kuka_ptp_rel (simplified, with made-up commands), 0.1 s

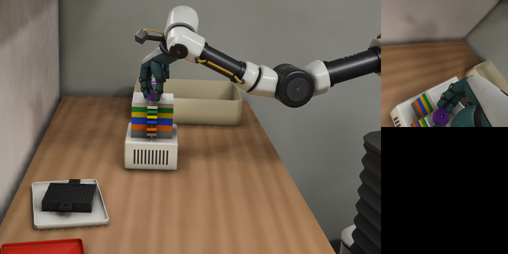R joints 71 -1 49 -36 -100 60, 668 -316 206, 0 0 -100, 34 -94 0, 25, tips 15 27 124, 24 67 125, 6 66 125, -10 40 66, -21 39 60. Torso joints 297. Base. Camera 948 1258 623, -23 -93 -30, -97 22 5

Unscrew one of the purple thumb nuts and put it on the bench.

PTP_REL {A1 -1.18, A2 0.23, A3 2.73, A4 0.84, A5 0.53, A6 -3.43}
GRIP(18.7)
SET_thumb({thumb_x -0.1, thumb_y 1.6, thumb_z 0.0})
SET_index({index_x 0.0, index_y -1.6, index_z 0.0})
